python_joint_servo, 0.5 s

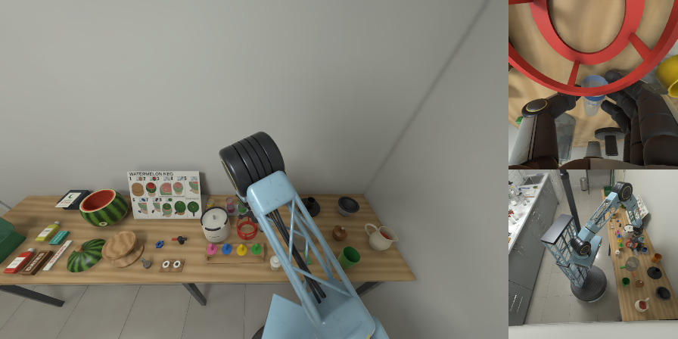R joints -59 52 -15 105 -12 31 29, 544 387 35, 16 -29 -94, 87 50 0, 38, tips 0 -30 176, 30 27 177, 0 32 179, -30 26 178. Torso joints 574. Base. Head 22 41. Camera 18 236 933, 70 28 -66, 37 -93 0
arm.servo_j([-1.021, 0.899, -0.266, 1.841, -0.216, 0.541, 0.513])
arm.gripper.move(0.038)
arm.move_thumb(0.000, -0.030, 0.176)
arm.move_index(0.030, 0.027, 0.177)
arm.move_middle(0.000, 0.032, 0.179)
arm.move_ring(-0.030, 0.026, 0.178)
torso.move(0.574)
base.move(0.000, 0.000, 0.000)
head.move(0.381, 0.721)

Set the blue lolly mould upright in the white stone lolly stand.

arm.servo_j([-0.784, 0.761, -0.089, 1.896, -0.075, 0.516, 0.374])
arm.gripper.move(0.023)
arm.move_thumb(0.000, -0.027, 0.175)
arm.move_index(0.030, 0.029, 0.177)
arm.move_middle(0.000, 0.025, 0.177)
